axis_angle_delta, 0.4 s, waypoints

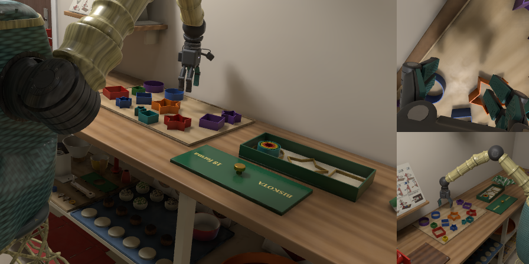R 855 -109 90, -1 0 -100, -98 -21 1, 93. Base. Camera -546 -835 533, 84 40 -37, 46 -88 9

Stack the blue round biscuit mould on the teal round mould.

position: 5.1 8.9 -1.6; rotation: 0.47 -0.87 0.13 0.4
base: 0.0 0.0 0.0
